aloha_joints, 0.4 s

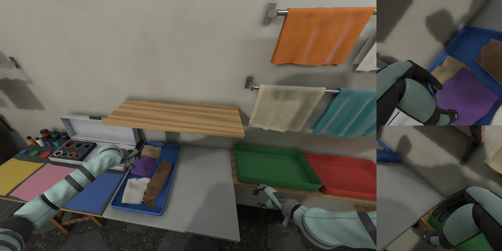R joints 71 76 -118 127 137 46 -55, 386 -220 142, 19 31 -93, 94 22 26, 25, tips 13 21 104, 18 58 105, 4 58 105. L joints 17 51 -20 98 54 -65 42, 499 349 119, 5 0 -100, -100 6 -5, 25, tips 13 -13 104, 13 -66 105, 5 -36 63. Torso joints 341. Base. Head 9 36. Camera 100 13 705, 78 12 -61, 15 -99 -1
[0.293, 0.882, -0.352, 1.705, 0.945, -1.135, 0.738, 0.31, 0.013, -0.013, 0.104, 0.013, -0.066, 0.105, 0.005, -0.036, 0.063, 1.240, 1.330, -2.061, 2.209, 2.396, 0.803, -0.965, 0.31, 0.013, 0.021, 0.104, 0.018, 0.058, 0.105, 0.004, 0.058, 0.105, 0.341, 0.000, 0.000, 0.000, 0.149, 0.621]

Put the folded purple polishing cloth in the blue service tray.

[0.147, 0.972, -0.281, 1.875, 0.947, -1.099, 0.757, 0.31, 0.013, -0.013, 0.104, 0.013, -0.066, 0.105, 0.005, -0.036, 0.062, 1.241, 1.329, -2.061, 2.207, 2.397, 0.802, -0.965, 0.31, 0.013, 0.020, 0.104, 0.018, 0.058, 0.105, 0.003, 0.059, 0.105, 0.341, 0.000, 0.000, 0.000, 0.149, 0.622]
